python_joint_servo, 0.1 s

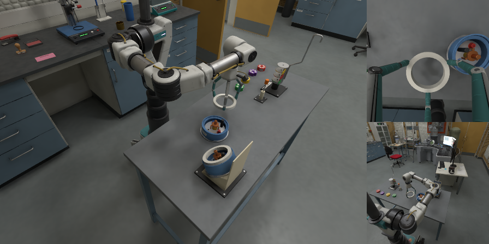R joints 95 17 -85 92 -89 95 16, 478 69 91, 0 0 -100, -51 -86 0, 114, tips 0 -64 199, 56 32 200, -54 32 199. Torso joints 315. Base. Camera 855 -701 767, -46 53 -71, 76 65 0
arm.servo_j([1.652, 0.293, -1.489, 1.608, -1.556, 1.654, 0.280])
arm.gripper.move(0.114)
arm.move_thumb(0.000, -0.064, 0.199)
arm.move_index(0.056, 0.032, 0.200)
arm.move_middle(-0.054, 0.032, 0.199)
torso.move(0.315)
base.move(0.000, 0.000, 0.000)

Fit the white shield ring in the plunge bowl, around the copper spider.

arm.servo_j([1.676, 0.431, -1.467, 1.643, -1.529, 1.691, 0.179])
arm.gripper.move(0.099)
arm.move_thumb(0.000, -0.052, 0.200)
arm.move_index(0.040, 0.023, 0.200)
arm.move_middle(-0.038, 0.022, 0.199)
